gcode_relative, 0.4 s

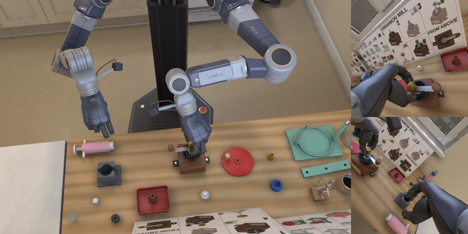R 485 -141 995, 0 0 -100, 91 41 0, 33, tips 15 23 124, 24 70 125, 7 70 125, -10 40 66, -21 39 60. L 504 140 944, 0 -1 -100, -80 -61 0, 32, tips 15 -24 125, 24 -70 125, 7 -70 125, -10 -41 66, -21 -39 59. Base. Camera 995 147 1929, -51 -6 -85, -9 100 -2

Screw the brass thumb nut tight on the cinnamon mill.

T1 G91 G1 X0.2 Y-0.4 Z-0.1 A0.0 B0.0 C0.0 S32.5
T2 G91 G1 X-0.9 Y0.1 Z-0.3 A0.3 B-0.1 C44.4 S31.6
